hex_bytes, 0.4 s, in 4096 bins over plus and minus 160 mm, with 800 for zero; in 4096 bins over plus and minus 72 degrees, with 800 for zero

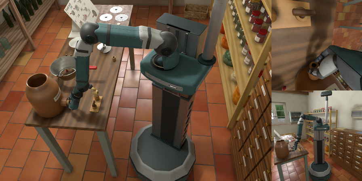R -479 1121 897, -67 51 54, -6 68 -73, 14, tips 18 27 124, 16 67 125, 6 45 63. Base. Camera 1186, -4 75 66, 100 5 0

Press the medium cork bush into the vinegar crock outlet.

8318067BF7FC7FA803FEA8008008008008008008008008008028007FF
